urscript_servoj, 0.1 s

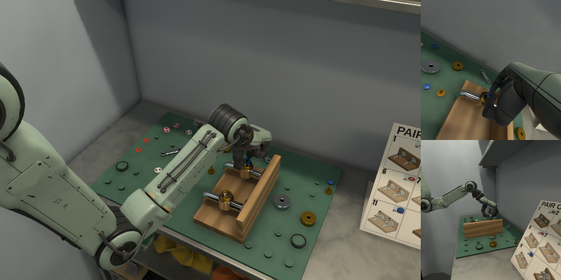R joints 9 9 107 6 -80 -9, 621 -46 109, -1 0 -100, 100 1 -1, 7, tips 23 36 129, 24 72 131, 8 54 76, -14 51 67. Torso joints 755. Base. Camera 7 -443 841, 56 49 -66, 64 -77 -3
servoj([0.1588, 0.1585, 1.8659, 0.1024, -1.3934, -0.1519])
rq_move(238)
set_thumb([0.023, 0.036, 0.129])
set_index([0.024, 0.072, 0.131])
set_middle([0.008, 0.054, 0.076])
set_ring([-0.014, 0.051, 0.067])
set_torso([0.755])
set_base([0.000, 0.000, 0.0000])

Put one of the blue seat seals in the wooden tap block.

servoj([0.1541, 0.1529, 1.8576, 0.0997, -1.3708, -0.1500])
rq_move(255)
set_thumb([0.023, 0.042, 0.127])
set_index([0.025, 0.067, 0.128])
set_base([0.000, 0.000, 0.0002])
